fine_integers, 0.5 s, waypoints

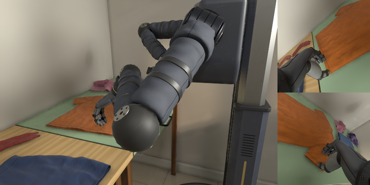R 330 -93 852, 0 0 -100, 93 -36 0, 33, tips 15 23 124, 21 71 126, 4 71 125, -12 72 122, -27 74 109. L 396 193 852, 0 0 -100, -100 -1 0, 33, tips 15 -23 124, 21 -71 125, 4 -71 125, -12 -72 122, -27 -74 109. Base. Camera 35 823 1201, 33 -89 -31, -94 -34 -4
32966,-9260,85222,-25933,-17706,16,3292,1517,2290,12422,2096,7080,12554,410,7083,12529,-1241,7190,12171,-2742,7397,10911,39577,19280,85235,-22286,22140,28,3314,1496,-2296,12424,2096,-7076,12532,413,-7144,12532,-1244,-7221,12166,-2739,-7400,10911,0,0,0

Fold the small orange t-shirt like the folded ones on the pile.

32906,-9254,84248,-25943,-17693,8,3359,1529,2238,12426,2093,7102,12553,410,7104,12536,-1245,7233,12175,-2728,7428,10911,39544,19304,84275,-22283,22129,25,3346,1516,-2289,12450,2093,-7099,12530,412,-7136,12536,-1247,-7214,12170,-2737,-7382,10911,0,0,4
